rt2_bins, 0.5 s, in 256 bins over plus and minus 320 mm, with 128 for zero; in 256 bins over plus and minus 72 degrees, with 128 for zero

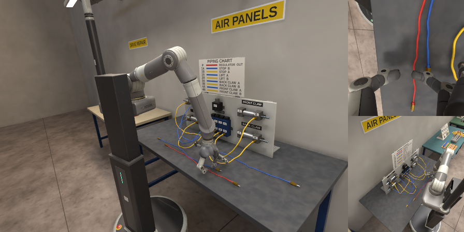R 123 -495 35, 0 0 -100, 97 -24 0, 25, tips 0 -25 158, 30 124 157, 0 23 160, -30 125 157. Base. Camera -700 -995 701, 71 63 -31, 64 -77 -10

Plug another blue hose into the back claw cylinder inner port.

0 153 122 125 128 128 128 213 128 128 128 128 128 128 128 128 128 128 128 128 128 128 128
